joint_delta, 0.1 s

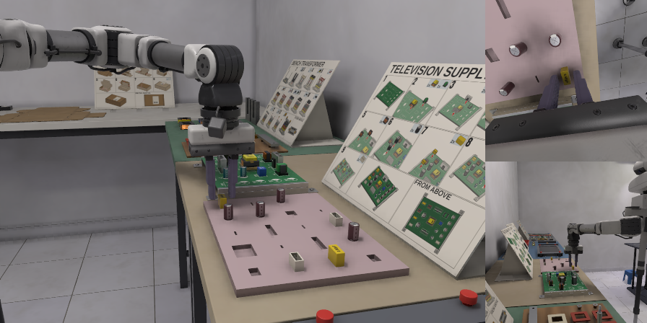R joints -73 91 96 124 93 85 27, 629 79 40, 0 0 -100, -98 -20 0, 25. Torso joints 615. Base. Camera 659 -623 279, 1 97 -25, 100 -1 0

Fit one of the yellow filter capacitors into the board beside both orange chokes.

R501495511499510494499500 B500500500
